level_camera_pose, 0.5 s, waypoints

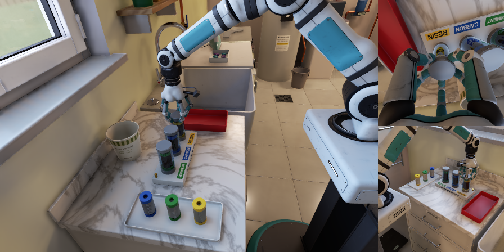R -90 498 766, 0 100 -1, -98 0 -19, 50, tips 0 -32 146, 33 -9 146, 22 27 146, -17 27 146, -30 -9 146. Base. Camera 650, -5 59 81, 100 8 0
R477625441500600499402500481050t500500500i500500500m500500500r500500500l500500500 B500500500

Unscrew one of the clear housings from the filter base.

R478624441500600500467500405035t500532482i455508470m474462470r525467472l537518472 B499500500
